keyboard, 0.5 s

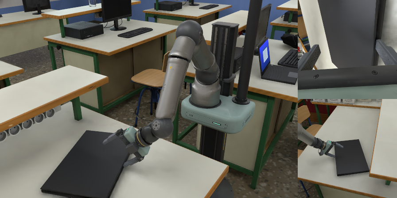R -130 659 858, -76 62 18, 60 78 -14, 110. Camera 731, -1 45 89, 100 1 0

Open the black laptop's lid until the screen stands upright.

> a1 r5
